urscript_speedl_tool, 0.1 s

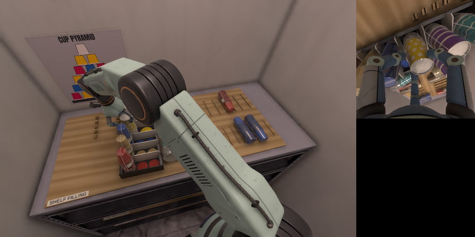R -263 580 498, 12 98 17, 59 -21 78, 54, tips 0 -31 146, 33 16 146, -33 16 146. Base. Camera 737, 0 75 66, 100 0 0

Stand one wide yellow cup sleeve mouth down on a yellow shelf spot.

speedl(in_tool([0.000, -0.001, 0.005, 0.00, 0.00, 0.00]), a=5)
rq_move(185)
set_thumb([0.000, 0.000, 0.000])
set_index([0.000, 0.000, 0.000])
set_middle([0.000, 0.000, 0.000])
set_base([0.000, 0.000, 0.00])
